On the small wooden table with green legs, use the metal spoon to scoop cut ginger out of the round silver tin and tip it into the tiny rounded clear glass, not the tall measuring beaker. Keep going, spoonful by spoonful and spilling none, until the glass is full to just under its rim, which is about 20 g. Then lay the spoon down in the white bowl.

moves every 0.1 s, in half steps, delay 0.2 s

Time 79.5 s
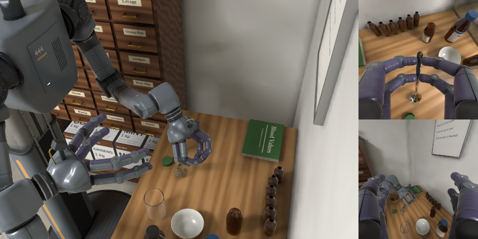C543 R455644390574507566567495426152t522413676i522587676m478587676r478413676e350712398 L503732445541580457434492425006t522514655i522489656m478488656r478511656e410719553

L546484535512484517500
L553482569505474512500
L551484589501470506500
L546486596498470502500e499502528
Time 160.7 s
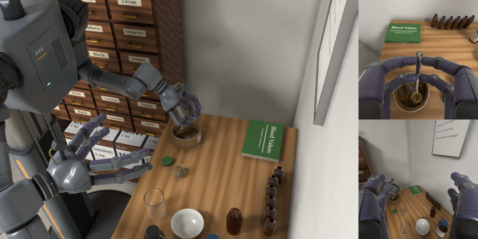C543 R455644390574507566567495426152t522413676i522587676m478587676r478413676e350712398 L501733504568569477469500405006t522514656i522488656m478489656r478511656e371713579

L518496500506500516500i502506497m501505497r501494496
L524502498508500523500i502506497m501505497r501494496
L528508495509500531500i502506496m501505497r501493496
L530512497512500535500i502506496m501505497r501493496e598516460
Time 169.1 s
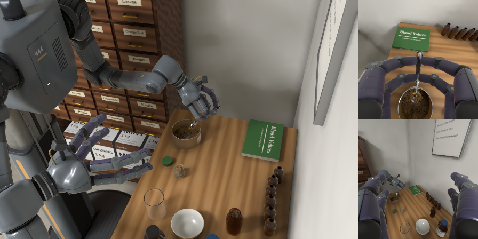C543 R455644390574507567567495426152t522413676i522587676m478587676r478413676e350712398 L519728507565574486481499402006t522514656i522488656m478489656r478511656e393717574

Li502506496m501505497r501493495
Li502506497m501505498r501493496
Li502506497m501504498r501493496
Li502506497m501504498r501493496
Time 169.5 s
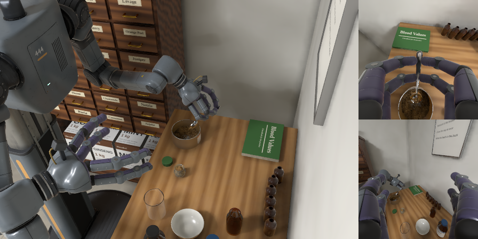C543 R455644390574507566567495426152t522413676i522587676m478587676r478413676e350712398 L519728507565574486481499402006t522514656i522488656m478489656r478511656e394717573

Li502506497m501505497r501493495
Li502506497m501505497r501493495
Li502506497m501505497r501493495
Li502506496m501505497r501493495
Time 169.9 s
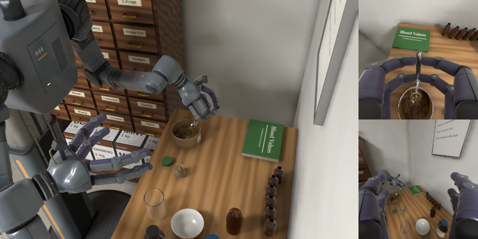C543 R455644390574507566567495426152t522413676i522587676m478587676r478413676e350712398 L519728507565574486481499402006t522514656i522488656m478489656r478511656e394717573

Li502506496m501505497r501493495
Li502506496m501505497r501493495
Li502506497m501505497r501493495
Li502506497m501504497r501493495
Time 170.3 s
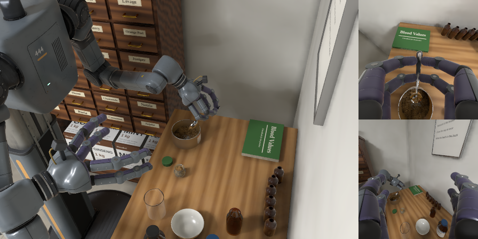C543 R455644390574507566567495426152t522413676i522587676m478587676r478413676e350712398 L519728507565574486481499402006t522514656i522488656m478489656r478511656e394717573

Li502506497m501504498r501493496
Li502506497m501505498r501493496
Li502506497m501505498r501493496
Li502506497m501505498r501493496
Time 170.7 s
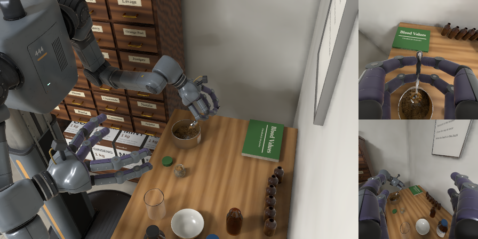C543 R455644390574507566567495426152t522413676i522587676m478587676r478413676e350712398 L519728507565574486481499402006t522514656i522488656m478488656r478511656e394717573

Li502506496m501505497r501493495
Li502506496m501505497r501493495
Li502506497m501505497r501493495
Li502506497m501504497r501493495
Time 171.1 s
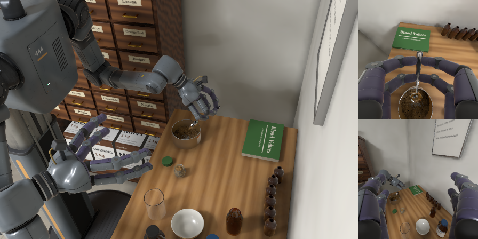C543 R455644390574507566567495426152t522413676i522587676m478587676r478413676e350712398 L519728507565574486481499402006t522514656i522488656m478489656r478511656e394717573

L496502500500500498500i502506497m501504497r501493495
L494506501499500494500i502506496m501505497r501493495
L490514501497498488500i502506497m501505498r501493496
L486520503496498484500i502506497m501505498r501493496
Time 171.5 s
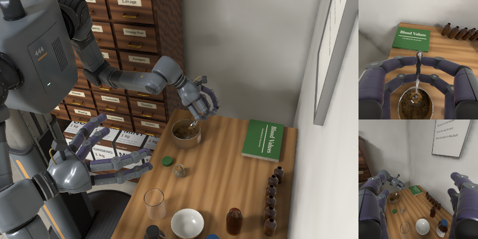C543 R455644390574507566567495426152t522413676i522587676m478587676r478413676e350712398 L518729507566574486481499402006t522514656i522488656m478488656r478511656e393717574

L484524504496498482500i502506497m501505498r501493496
L484526504498498484500i502506496m501505497r501493495e452490517
L488528503499500488500i502506496m501505497r501493495e465490514
L492526501i502506496m501505497r501493495e475494507
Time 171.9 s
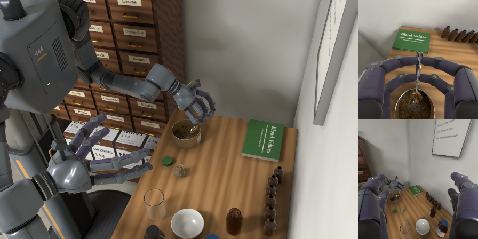C543 R455644390574507567567495426152t522413676i522587676m478587676r478413676e350712398 L516733507574565486482499402006t522514656i522488656m478489656r478511656e383716576

L494524501498500496500i502506497m501504498r501493495e480496502
L492524503i502506497m501504498r501493495e482496504
L488520505500500504500i502506497m501505498r501493495e494498503
L486512503503500512500i502506497m501505498r501493495e508500501
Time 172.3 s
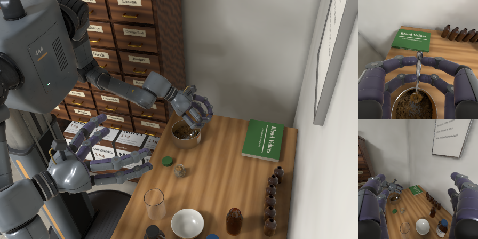C543 R456644390574507566567495426152t522413676i522587676m478587676r478413676e350712398 L514739507577562485482499402006t522514656i522488656m478489656r478511656e377715578

L486510503504500518500i502506496m501505497r501493495e518502498
L488514503506500519500i502506496m501505497r501493495e522504496
L488516503506500519500i502506496m501505497r501493495e524506496
L486514503504500520500i502506497m501504498r501493495e521506494
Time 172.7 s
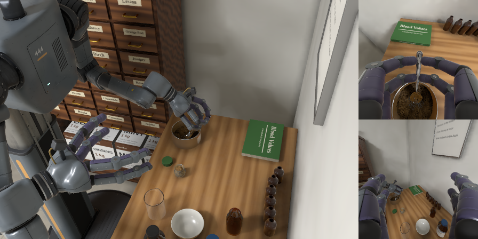C543 R455644390574507566567495426152t522413676i522587676m478587676r478413676e350712398 L511742508571569486482499402006t522514656i522488656m478489656r478511656e377714579

L484514504504500522500i502506497m501504498r501493495e521504492
L486514503504500522500i502506497m501504498r501493495
L488516503506500519500i502506497m501505498r501493495
L490514503506498516500i502506497m501505498r501493495
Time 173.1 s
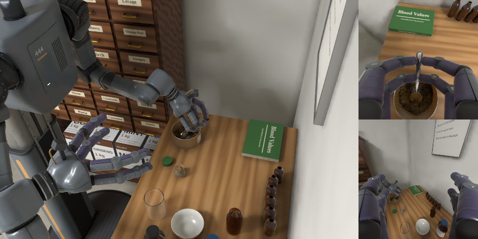C543 R455644390574507566567495426152t522413676i522587676m478587676r478413676e350712398 L507746509560579489482500402006t522514656i522488656m478489656r478511656e382715578

L492498501i502506496m501505497r501493495
L492480501500498500500i502506496m501505497r501493495
L488466503499498490500i502506496m501505497r501493495
L484462506498500480500i502506497m501504498r501493495
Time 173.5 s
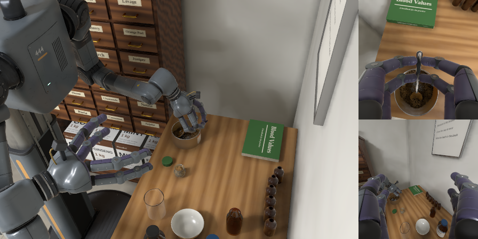C543 R456644390574507566567495426152t522413676i522587676m478587676r478413676e350712398 L505747510553584492483501402006t522514655i522488656m478489656r478511656e385716575

L480462504496500476500i502506497m501504498r501493495e451482533
L480464504493500475500i502506497m501504498r501493495e447478534
L486468503496500478500i502506496m501505497r501493495e456482523
L492476501497500486500i502506496m501505497r501493495e473490513
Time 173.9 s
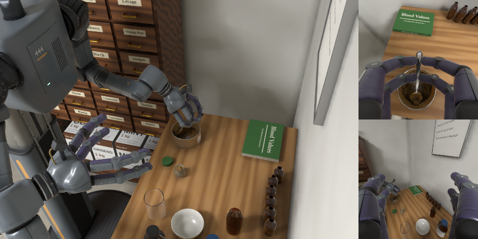C543 R455644390574507567567495426152t522413676i522587676m478587676r478413676e350712398 L503740510563577490484501401006t522514655i522488656m478489656r478511656e378714579

L500482500i502506496m501504497r501493495
L506484499i502506497m501504498r501493495
L512486499502500504500i502506497m501504498r501493495
L514490497503500508500i502506497m501505498r501493495
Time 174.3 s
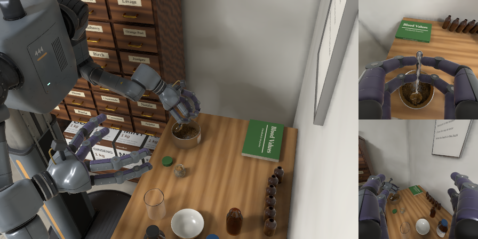C543 R455644390574507566567495426152t522413676i522587676m478587676r478413676e350712398 L501733511571569488484500401006t522514655i522488656m478488656r478511656e372712582

L518494496503500514500i502506497m501505498r501493495
L524500496504500520500i502506497m501505498r501493495
L531506493505500528500i502506496m501505497r501493495
L535510492507500533500i502506496m501505497r501493495e596518454
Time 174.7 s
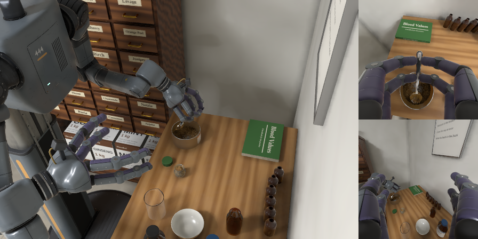C543 R455644390574507566567495426152t522413676i522587676m478587676r478413676e350712398 L504732510566575490483501401006t522514655i522488656m478488656r478511656e378714579

L533510493508500535500i502506496m501505497r501493495e600512451
L531512493508500537500i502506497m501505498r501493495
L529516493508500537500i502506497m501504498r501493495
L527518489508502535500i502506497m501504498r501493495
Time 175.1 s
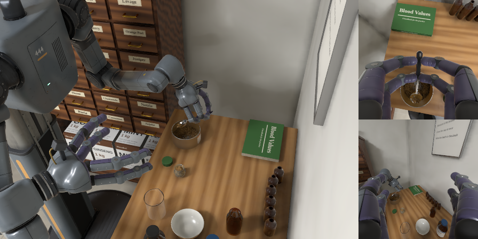C543 R456644390574507566567495426152t522413676i522587676m478587676r478413676e350712398 L511735509546589494483502401006t522514655i522488656m478489656r478511656e397718570

L524518459507512525500i502506496m501505497r501493495
L520516422504522516500i502506496m501505497r501493495
L514516400503526510500i502506496m501505497r501493495e554486456
L509514394503528506500i502506497m501504498r501493495
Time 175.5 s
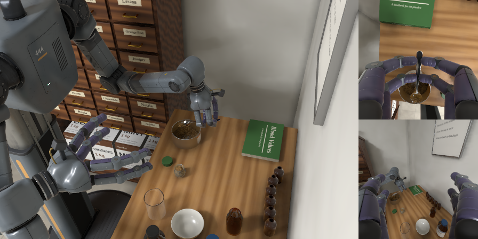C543 R456644390574507566567495426152t522413676i522587676m478587676r478413676e350712398 L516739502525597497476503403006t522514655i522488656m478489656r478511656e415717558

L503514397503526506500i502506497m501504498r501493495
L499514398503524506500i502506497m501504498r501493495
L495514396503522506500i502506497m501505498r501493495
L491516396503520506500i502506497m501505498r501493495e530480445
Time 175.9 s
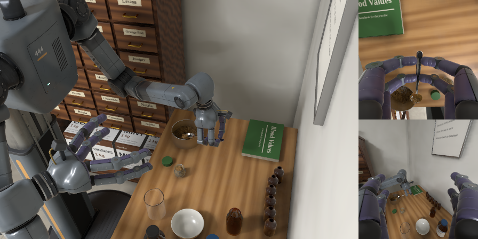C543 R455644390574507566567495426152t522413676i522587676m478587676r478413676e350712398 L518743479518598496457504410006t522514655i522488656m478488656r478511656e426714547

L483514397502518504500i502506496m501505497r501493495e524480445
L478512402502516504500i502506496m501504497r501493495e516482444
L477510412500510504500i502506496m501504497r501493495e509484447
L478510428500506502500i502506497m501504498r501493495e503486455
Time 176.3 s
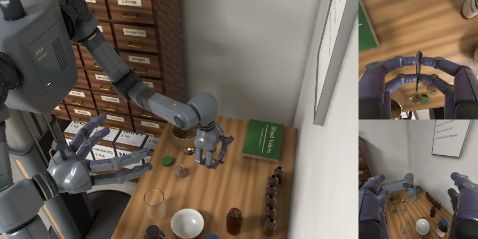C543 R456644390574507566567495426152t522413676i522587676m478587676r478413676e350712398 L515746456513599497444505417006t522514655i522488656m478489656r478511656e433709534

L483506450500504500500i502506497m501505498r501493495
L489502469500504500500i502506497m501505498r501493495
L495502486i502506497m501505498r501493496
L498500496498500500500i502506496m501505497r501493495
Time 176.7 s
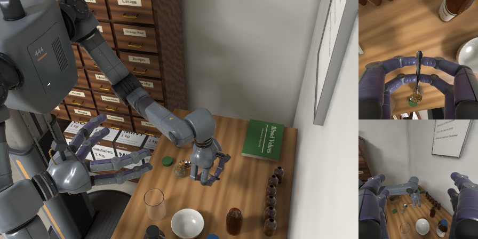C543 R455644390574507566567495426152t522413676i522587676m478587676r478413676e350712398 L511748442511599498440505420006t522514655i522488656m478488656r478511656e434706523

Li502506496m501505497r501493495
Li502506497m501504498r501493495
Li502506497m501504498r501493495
Li502506497m501504498r501493495
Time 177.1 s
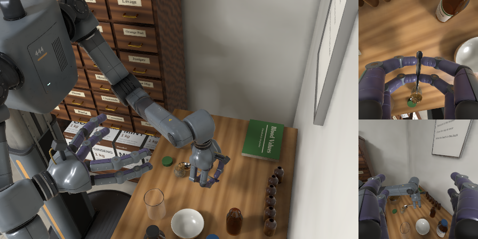C543 R455644390574507566567495426152t522413676i522587676m478587676r478413676e350712398 L510748441511599497440504420006t522514655i522488656m478489656r478511656e434706522

Li502506497m501504498r501493495
Li502506497m501504498r501493495
Li502506497m501504498r501493495
Li502506497m501504498r501493495
